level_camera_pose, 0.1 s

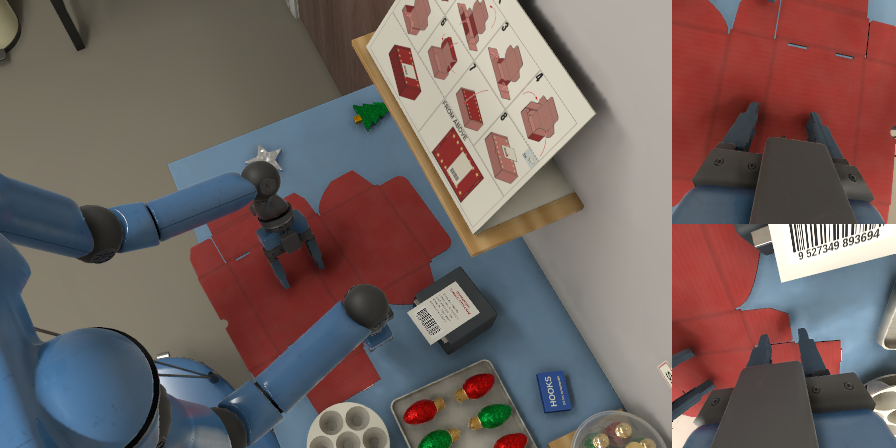R 16 1442 449, 3 99 12, 51 9 -86, 40. L -120 1459 581, 29 82 -50, -86 0 -51, 70. Base. Camera 1479, -3 90 43, 100 3 0
R504860362503599512551509414040 L470865395529582450414500449070 B500500500

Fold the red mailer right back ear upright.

R504862363503599512551509414040 L470867395529582451414500449070
